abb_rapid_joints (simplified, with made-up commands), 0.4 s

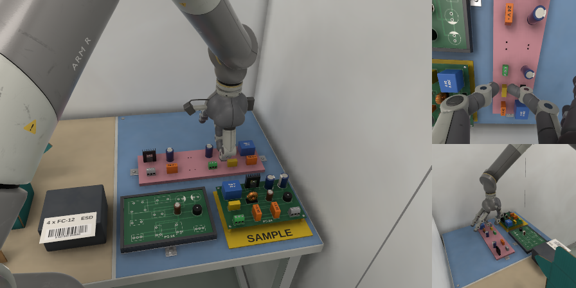R joints 25 47 -7 88 -4 52 -59, 599 -309 79, 3 1 -100, 99 14 3, 14, tips 0 -21 175, 30 121 160, 0 16 177, -30 121 160. Torso joints 831. Base. Camera -66 -209 633, 77 -10 -63, -8 -100 6
MoveAbsJ [25.5,46.7,-7.2,88.0,-4.4,52.3,-58.7], v10, fine, tool0;
g_MoveTo 14.1;
Set_thumb [0.0,-21.0,174.8];
Set_index [30.3,121.2,159.6];
Set_middle [0.0,16.4,176.6];
Set_ring [-30.3,121.2,159.6];
Set_torso [831.1];
Set_base [0.0,0.0,0.0];

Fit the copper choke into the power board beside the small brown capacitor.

MoveAbsJ [25.3,54.8,-7.9,73.1,-5.3,59.2,-60.0], v200, fine, tool0;
g_MoveTo 20.2;
Set_thumb [0.0,-22.7,175.8];
Set_index [30.3,124.4,156.8];
Set_middle [0.0,20.9,178.0];
Set_ring [-30.3,124.4,156.8];
Set_base [-0.2,0.0,0.0];
